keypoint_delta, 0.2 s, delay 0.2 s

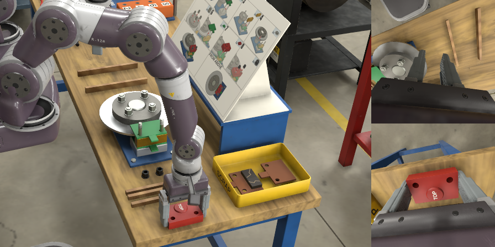R 53 1053 1066, 0 100 0, -93 0 -36, 88. L -198 880 1552, 0 100 0, 16 0 99, 31. Base. Camera 1070, 3 59 81, 100 -6 0

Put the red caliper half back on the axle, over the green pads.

R500490500491501497510500505 L500500500 B500500500
